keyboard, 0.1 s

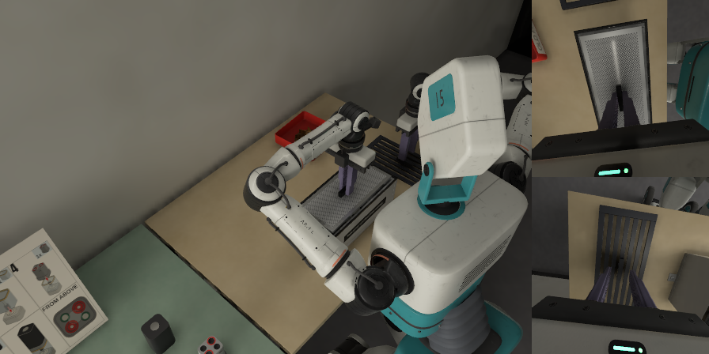R 400 1089 1142, -1 100 0, -70 -1 -72, 42. L 174 1011 923, 0 100 0, 72 0 -70, 11. Base. Camera 1147, -4 72 69, 100 5 0

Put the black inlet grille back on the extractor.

R> f10 s1 L> f5 x11
